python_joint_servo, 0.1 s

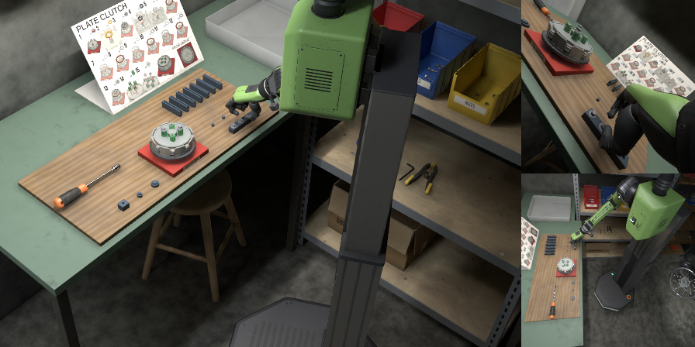R joints -34 39 96 -19 38, 314 -400 902, 15 -11 -98, 98 -8 16, 7, tips 18 31 107, 18 63 108, 7 43 72, -10 40 66. Torso joints 931. Base. Camera -66 1304 2317, 13 -71 -69, -98 -21 4
arm.servo_j([-0.598, 0.683, 1.676, -0.329, 0.667])
arm.gripper.move(0.007)
arm.move_thumb(0.018, 0.031, 0.107)
arm.move_index(0.018, 0.063, 0.108)
arm.move_middle(0.007, 0.043, 0.072)
arm.move_ring(-0.010, 0.040, 0.066)
torso.move(0.931)
base.move(0.000, 0.000, 0.000)

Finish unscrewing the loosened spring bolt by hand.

arm.servo_j([-0.591, 0.684, 1.693, -0.400, 0.741])
arm.gripper.move(0.008)
arm.move_thumb(0.018, 0.031, 0.106)
arm.move_index(0.017, 0.064, 0.108)
arm.move_middle(0.007, 0.044, 0.074)
